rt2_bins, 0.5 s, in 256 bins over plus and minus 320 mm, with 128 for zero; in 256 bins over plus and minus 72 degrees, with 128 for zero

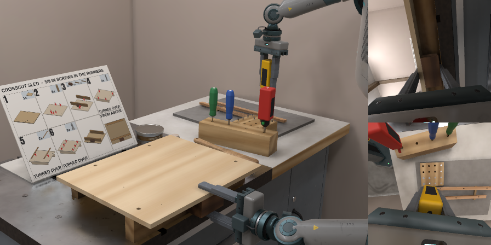R 330 -694 186, 1 2 -100, 72 -70 0, 42. L 464 -29 42, 85 -53 0, 0 0 -100, 60. Base. Camera 310 1064 624, 18 -93 -32, -98 -19 1

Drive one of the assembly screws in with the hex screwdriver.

0 128 128 126 128 128 99 192 128 128 128 128 128 128 215 128 128 128
